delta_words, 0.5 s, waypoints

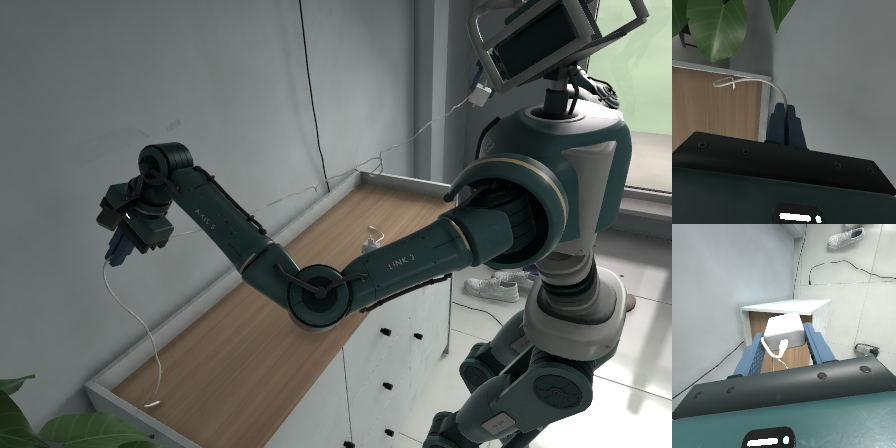R 425 424 1503, -30 88 37, 86 42 -28, 53. L -405 422 668, -63 77 4, -65 -56 51, 3. Base. Camera 809, -4 50 86, 100 8 0

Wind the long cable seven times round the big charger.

R right 9 down 1 away 9 tipaway 0 close 9 L right 0 open 1
